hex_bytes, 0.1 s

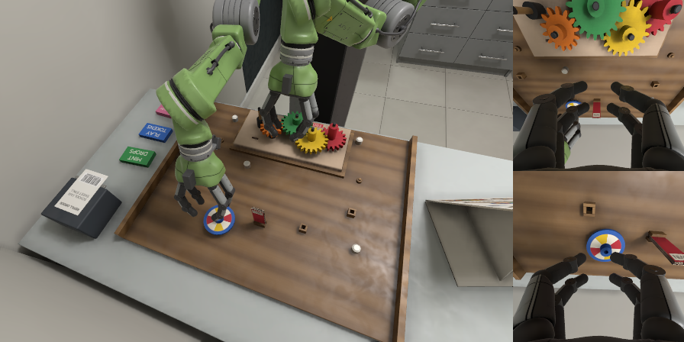R -156 509 240, -8 95 -31, 97 0 -25, 34, tips 18 -25 146, 18 25 146, -18 24 146, -18 -25 147. L 28 437 391, -12 95 -28, 92 0 -39, 34, tips 19 25 147, 18 -24 147, -18 -22 146, -18 22 146. Base. Camera 596, -8 84 54, 100 9 0

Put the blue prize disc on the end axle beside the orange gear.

7E98308507F27ED7F0B9D80080080080080080080080080080080080071B90C8367E68267E3B99800800800800800800800800800800800800800800800
